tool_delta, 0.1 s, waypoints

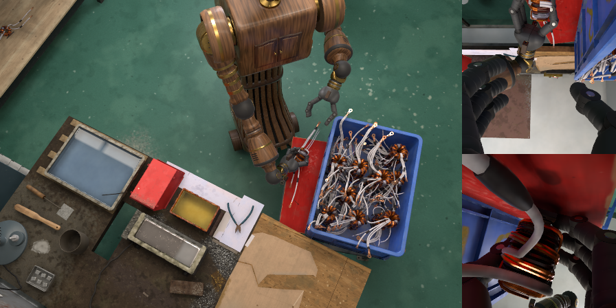R 219 1903 690, 63 49 61, -78 32 55, 40, tips 0 -29 144, 23 22 146, 0 29 145, -23 24 146. L 279 1690 790, -41 57 -71, 85 -5 -53, 71, tips 0 45 145, 23 -44 146, 0 -44 146, -23 -44 146. Camera 1891, -6 94 35, 100 7 0

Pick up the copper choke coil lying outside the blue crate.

R500498499497502504486t500528490i500482493m500479493r500478491 L501500500500500500501t500500500i500500500m500500500r500500500
